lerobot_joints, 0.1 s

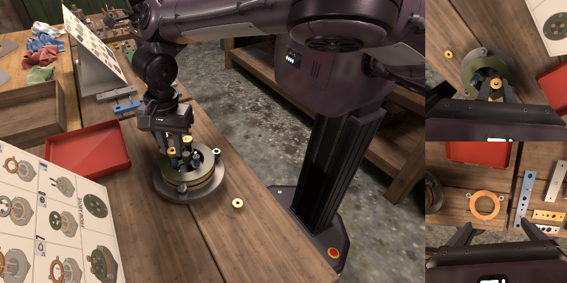R joints 153 57 -141 111 -85 29 -60, 427 -335 202, 0 1 -100, 19 -98 -1, 110. L joints 118 5 -114 87 -70 29 40, 483 -18 128, 0 0 -100, 76 -65 0, 24. Torso joints 692. Base. Camera 574 424 537, -30 -68 -66, -90 44 -5
{"right_j1.pos": 152.6, "right_j2.pos": 57.0, "right_j3.pos": -141.4, "right_j4.pos": 111.1, "right_j5.pos": -84.7, "right_j6.pos": 29.3, "right_j7.pos": -60.0, "right_grip.pos": 100, "left_j1.pos": 118.2, "left_j2.pos": 5.3, "left_j3.pos": -113.6, "left_j4.pos": 87.2, "left_j5.pos": -70.4, "left_j6.pos": 28.9, "left_j7.pos": 40.3, "left_grip.pos": 22, "t1.pos": 691.9, "forward.pos": 0.0, "left.pos": 0.0, "turn_left.pos": 0.0}

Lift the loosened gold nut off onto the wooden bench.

{"right_j1.pos": 152.7, "right_j2.pos": 57.0, "right_j3.pos": -141.4, "right_j4.pos": 111.0, "right_j5.pos": -84.8, "right_j6.pos": 29.4, "right_j7.pos": -60.0, "right_grip.pos": 100, "left_j1.pos": 118.1, "left_j2.pos": 5.3, "left_j3.pos": -113.4, "left_j4.pos": 86.9, "left_j5.pos": -70.7, "left_j6.pos": 28.9, "left_j7.pos": 66.7, "left_grip.pos": 0, "t1.pos": 691.4, "forward.pos": 0.0, "left.pos": 0.0, "turn_left.pos": 0.0}
